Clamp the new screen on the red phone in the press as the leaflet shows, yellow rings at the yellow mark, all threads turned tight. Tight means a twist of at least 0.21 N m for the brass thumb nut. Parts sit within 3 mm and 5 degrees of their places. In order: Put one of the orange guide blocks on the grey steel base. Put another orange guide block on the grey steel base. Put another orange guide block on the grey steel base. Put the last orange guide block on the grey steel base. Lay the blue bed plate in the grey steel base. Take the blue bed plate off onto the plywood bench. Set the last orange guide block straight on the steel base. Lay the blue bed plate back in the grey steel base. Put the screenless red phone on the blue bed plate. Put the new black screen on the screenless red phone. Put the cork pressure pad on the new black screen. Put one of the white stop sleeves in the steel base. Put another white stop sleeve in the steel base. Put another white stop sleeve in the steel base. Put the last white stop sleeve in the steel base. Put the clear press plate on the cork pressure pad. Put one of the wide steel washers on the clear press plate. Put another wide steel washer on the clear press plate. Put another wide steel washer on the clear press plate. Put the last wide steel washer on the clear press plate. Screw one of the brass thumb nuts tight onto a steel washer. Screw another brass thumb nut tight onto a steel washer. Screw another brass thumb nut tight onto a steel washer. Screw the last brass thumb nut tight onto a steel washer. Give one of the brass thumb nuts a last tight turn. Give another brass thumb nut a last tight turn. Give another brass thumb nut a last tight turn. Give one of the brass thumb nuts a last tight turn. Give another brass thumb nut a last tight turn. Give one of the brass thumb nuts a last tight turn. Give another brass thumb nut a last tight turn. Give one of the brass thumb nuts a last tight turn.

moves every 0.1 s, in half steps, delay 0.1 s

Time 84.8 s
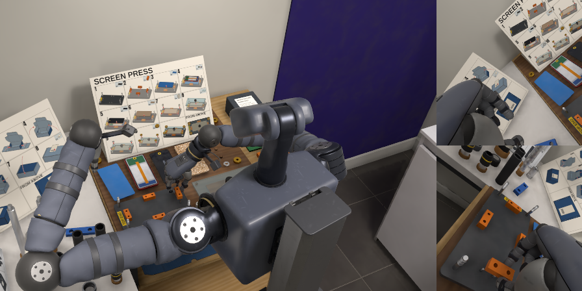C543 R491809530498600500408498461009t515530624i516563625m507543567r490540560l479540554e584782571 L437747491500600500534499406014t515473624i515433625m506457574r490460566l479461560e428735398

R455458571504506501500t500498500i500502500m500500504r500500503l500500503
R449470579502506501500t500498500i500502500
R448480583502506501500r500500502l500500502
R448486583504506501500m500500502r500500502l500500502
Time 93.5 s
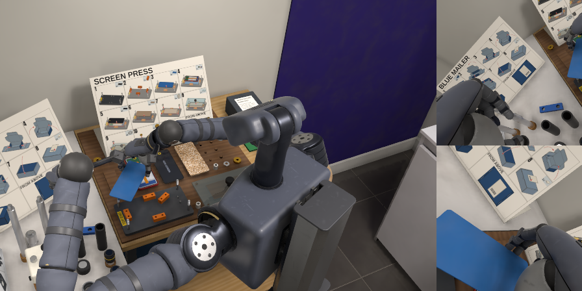C543 R461801535495600502408494538069t515505624i524589625m506589625r490542556l478542551e548782570 L431748462501600500555499416014t515473624i515433625m506457574r490460566l479461560e444735370

R568506456499554502500
R552510465498540499500e476516474
R543510468498534499500e471476497
R543514468498534499500e456408526
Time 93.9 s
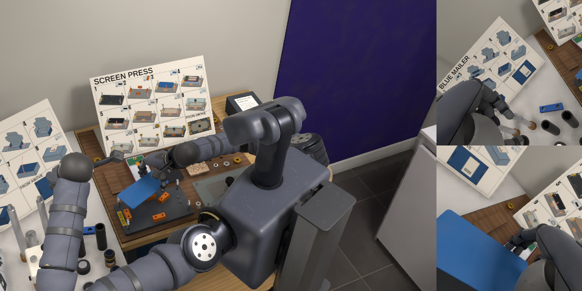C543 R475803526493600503428493569069t515505624i524589625m506589625r490542556l478542551e544784566 L431748462501600500555499416014t515473624i515433625m506457574r490460566l479461560e444735370

R542528470500540500500e439368527
R538540480501542498500e438382507
R524538490501534498500e455432492
R509530497499522497500e475472491
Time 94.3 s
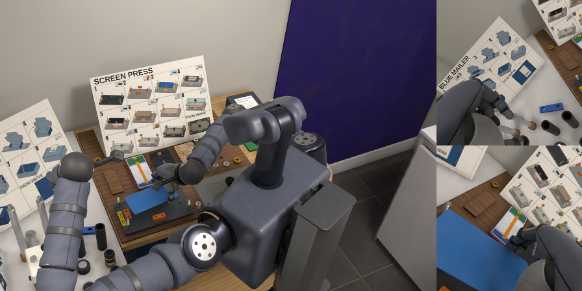C543 R483809521492600505450491586069t515505624i524589625m506589625r490542556l478542551e533762569 L431748462500600500555499416014t515473624i515433625m506457574r490460566l479461560e444734370

R503516499498512499500e488494492
Re496494499
hold
hold
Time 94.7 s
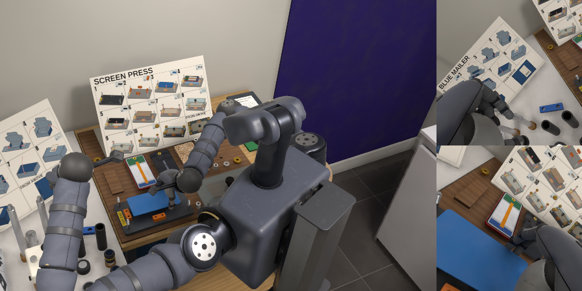C543 R484812521493600505457492590069t515505624i524589625m506589625r490542556l478542551e531761568 L431748462501600500555499416014t515473624i515433625m506457574r490460566l479461560e444735370

R500508500503498492500
R500516500504498486500e486496488
R500516500504500491500e487490491
R501512498e491486496
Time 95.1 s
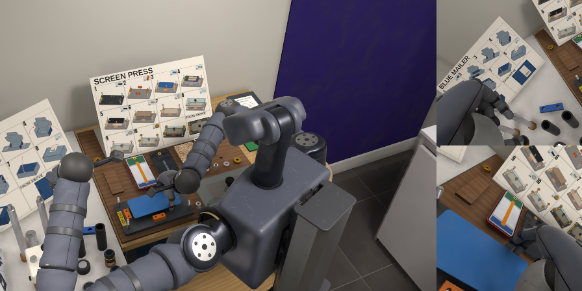C543 R484814521499600507455493589069t515505624i524589625m506589625r490542556l478542551e529760567 L431748462500600500555499416014t515473624i515433625m506457574r490460566l479461560e444735370

R500508500e494484498
R501506498e492482497
R499502494e491484496
R497502493e490488493
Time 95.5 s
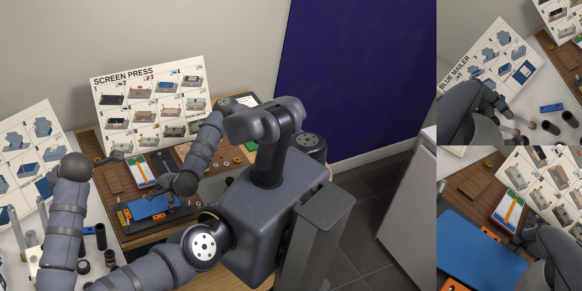C543 R484816520499600508456493589069t515505624i524589625m506589625r490542556l478542551e527757566 L431748462500600500555499416014t515473624i515433625m506457574r490460566l479461560e444735370

R498504496498500499500e492484494
R500506500497500498500e497484501
R501510503493500496500e504492505
R501514503492500494500
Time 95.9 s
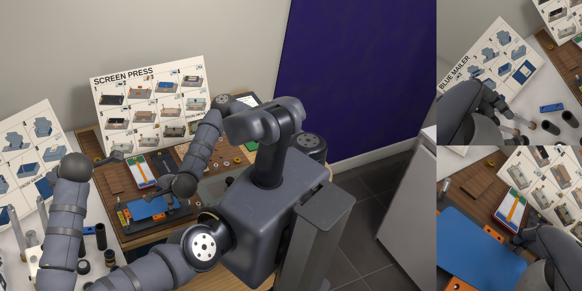C543 R483817520500600506455494589069t515505624i524589625m506589625r490542556l478542551e527754566 L431748462501600500555499416014t515473624i515433625m506457574r490460566l479461560e444735370

R501512503494500494500
Rt501517499i499488500m500492500
Rt501518499i499486500m500494500
Rt502518498
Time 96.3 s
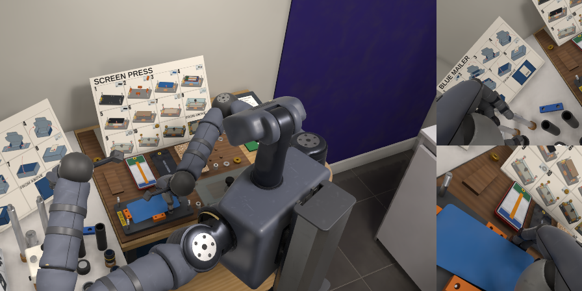C543 R484818520503600503455499589060t515509625i524587625m506581625r490542556l478542551e527754567 L431748462500600500555499416014t515473624i515433625m506457574r490460566l479461560e444735370

hold
Rt501510500i500493500m500498500
Rt500501500i500499500m500501500
Rt500499500i500502500m500502500
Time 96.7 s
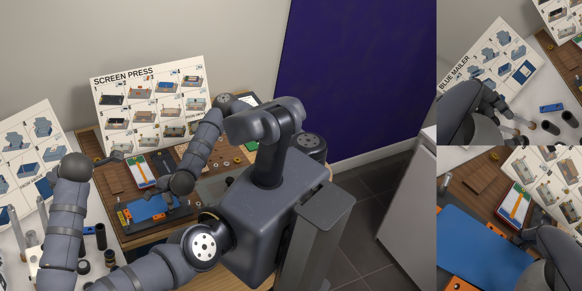C543 R484818520503600503455499589060t515508625i524586625m506580625r490542556l478542551e527754567 L431748462500600500555499416014t515473624i515433625m506457574r490460566l479461560e444735370

Rt500498500i500503500m500503500
Rt500497500i500504500m500504500
Rt500493500i500507500m500510500r500499502l500499501
Rt500491500m500510500r500499504l500498504
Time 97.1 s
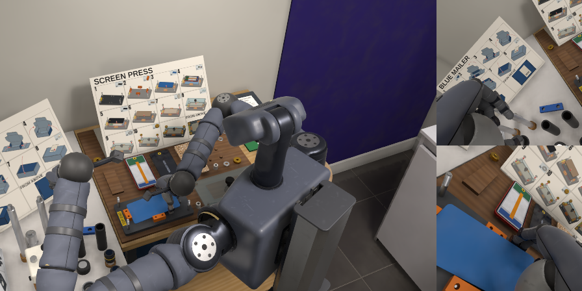C543 R484818520503600503455499589066t515506625i524591625m506584625r490542556l478542551e527754567 L431748462500600500555499416014t515473624i515433625m506457574r490460566l479461560e444735370

Rt501491499i500502500m500508500l500499503
Rt501494499r500499506l501499505
Rt501500500
Rt500502500r500499505l500500503
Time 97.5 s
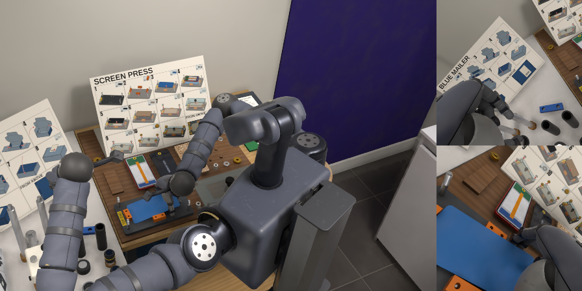C543 R484818520503600503455499589082t515497624i524594625m507593625r490541562l478540556e527754567 L431748462501600500555499416014t515473624i515433625m506457574r490460566l479461560e444735370

Rr500500502l500500502
Rt500502500r500500502l500500502
R500498500
R500494500
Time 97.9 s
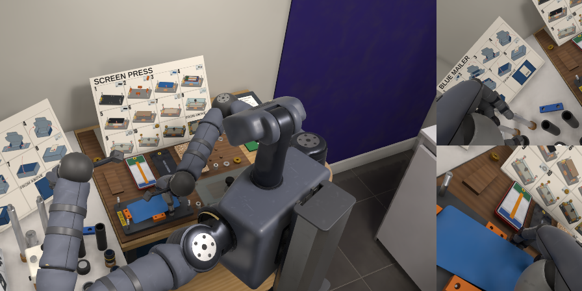C543 R484818520503600503455499589080t515499624i524594625m507594625r490540566l478540559e527754567 L431748462500600500555499416014t515473624i515433625m506457574r490460566l479461560e444735370

R500488500e497484501
R500478500l501499501e494464501
R500466500e494452501
R501464498e494448498
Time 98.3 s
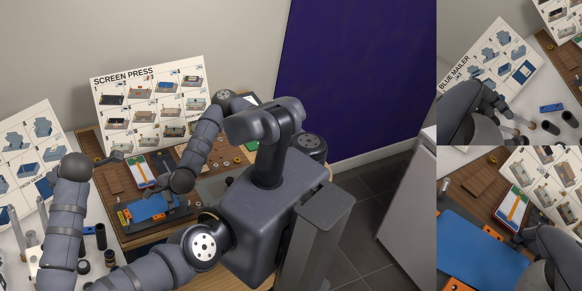C543 R484814520503600503455498589080t515499624i524594625m507594625r490540566l479539560e526748567 L431748462500600500555499416014t515473624i515433625m506457574r490460566l479461560e444735370

R501472498499500497500e494456498
R500482500e498472499
Re498484499
hold
